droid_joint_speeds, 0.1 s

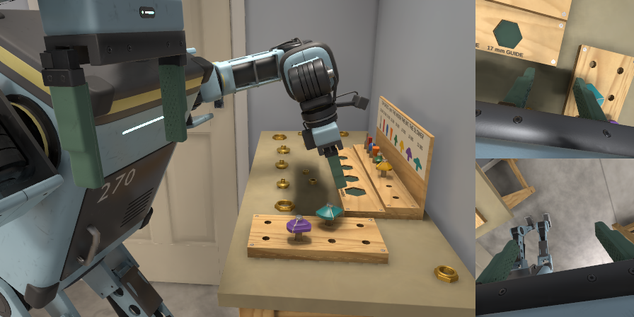R joints 152 59 -80 119 -54 114 -111, 349 -275 301, 1 -1 -100, 0 -100 1, 110. L joints 132 51 -98 129 80 -88 93, 457 217 95, 30 8 -95, 26 -97 0, 56. Torso joints 386. Base. Camera 547 -522 396, -37 87 -33, 92 38 -4

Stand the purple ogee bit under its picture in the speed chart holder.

[-0.01, 0.00, -0.01, 0.01, 0.00, -0.01, 0.00, 0.00, -0.04, -0.69, 0.09, 0.07, 0.08, -0.13, 0.75, 0.49, 0.003, 0.000, 0.000, 0.00]
